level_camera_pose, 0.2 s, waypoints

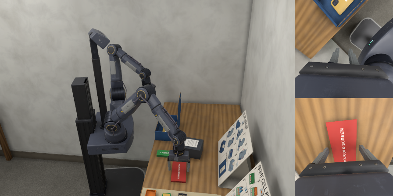R 126 1098 1215, 0 100 0, -99 0 16, 100. L -39 946 1817, 9 100 0, -85 7 -53, 30. Base. Camera 1127, -3 45 89, 100 6 0
R531775554500600500401500516100 L490736704509600500415507447030 B500500500

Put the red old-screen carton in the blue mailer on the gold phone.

R531778553500600500401500516100
